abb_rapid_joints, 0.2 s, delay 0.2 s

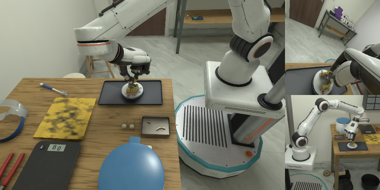R joints -33 31 82 -63 127 108, 524 196 79, -2 -3 -100, -46 -89 4, 0, tips 21 51 177, 22 83 178, 9 63 97, -14 58 85, -31 57 77. Torso joints 349. Base. Camera 355 658 528, 18 -63 -76, -97 -22 -5
MoveAbsJ [-32.9,31.1,82.3,-63.3,126.6,107.6], vmax, fine, tool0;
g_MoveTo 0.2;
Set_thumb [21.5,51.0,177.0];
Set_index [22.3,82.5,178.5];
Set_middle [9.4,62.7,96.6];
Set_ring [-13.8,58.2,85.2];
Set_little [-30.7,57.1,77.5];
Set_torso [348.9];
Set_base [0.0,0.0,0.0];

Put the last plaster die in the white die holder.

MoveAbsJ [-33.1,30.8,84.3,-61.2,123.1,110.5], vmax, fine, tool0;
g_MoveTo 0.0;
Set_thumb [22.1,54.9,175.9];
Set_index [23.2,78.7,177.1];
Set_middle [9.3,62.5,96.3];
Set_ring [-13.9,58.2,85.2];
Set_little [-30.3,57.1,77.5];
Set_base [-0.2,-0.1,0.0];
